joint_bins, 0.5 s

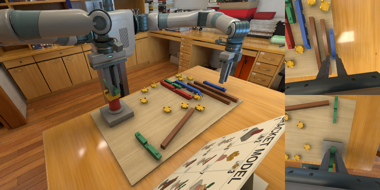R joints 109 48 -101 117 -77 87 -111, 529 -241 921, 0 0 -100, -3 -100 0, 17. L joints 93 43 -95 80 93 -87 -142, 697 327 828, -1 0 -100, -2 100 0, 21. Torso joints 577. Base. Camera 1012 -413 1223, -70 45 -56, 58 81 -7

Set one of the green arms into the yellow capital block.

128 128 128 128 128 128 128 19 123 128 128 127 125 132 123 41 128 128 128 128
